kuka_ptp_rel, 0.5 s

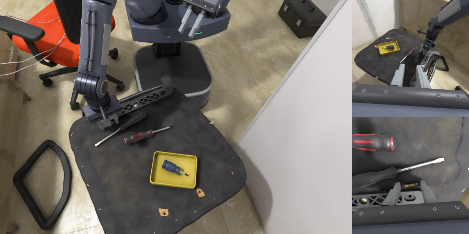R joints 4 54 -31 82 9 41 -44, 515 -383 568, 0 0 -100, 27 -96 0, 46. L joints -23 19 19 129 50 -13 113, 399 -77 836, 56 -59 -58, -73 -69 0, 26. Torso joints 296. Camera 943 -277 1275, -48 17 -86, 25 97 6

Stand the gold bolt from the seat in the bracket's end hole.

R: PTP_REL {A1 0.80, A2 1.13, A3 0.78, A4 -0.49, A5 -0.57, A6 -0.93, A7 0.34}
L: PTP_REL {A1 -0.10, A2 -0.05, A3 -0.10, A4 -0.03, A5 0.15, A6 0.07, A7 -0.12}
